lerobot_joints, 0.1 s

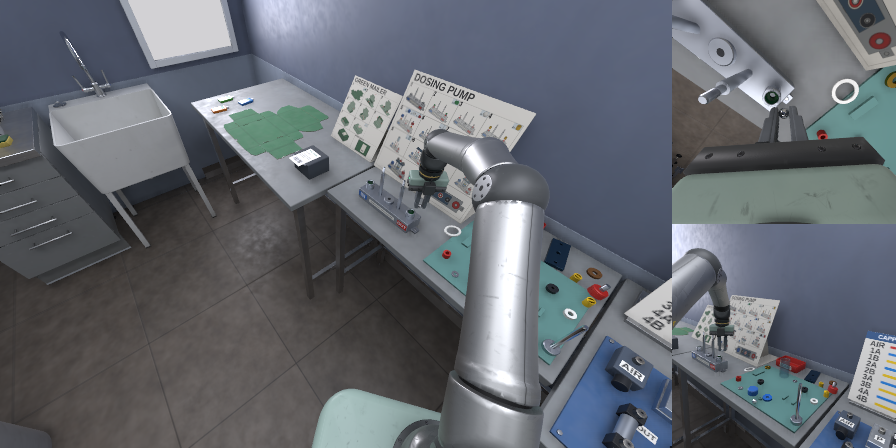R joints 4 56 19 60 -17 66 4, 712 59 110, 0 -1 -100, 17 -99 1, 14. Torso joints 577. Base. Camera 9 170 729, 65 17 -74, 25 -97 0
{"j1.pos": 3.9, "j2.pos": 56.4, "j3.pos": 18.6, "j4.pos": 60.5, "j5.pos": -17.4, "j6.pos": 65.6, "j7.pos": 4.2, "grip.pos": 13, "t1.pos": 576.9, "forward.pos": 0.0, "left.pos": 0.0, "turn_left.pos": 0.0}

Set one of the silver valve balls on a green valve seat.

{"j1.pos": 1.9, "j2.pos": 58.7, "j3.pos": 18.3, "j4.pos": 58.2, "j5.pos": -17.5, "j6.pos": 65.3, "j7.pos": 5.5, "grip.pos": 9, "t1.pos": 577.0, "forward.pos": -0.2, "left.pos": -0.1, "turn_left.pos": 0.0}
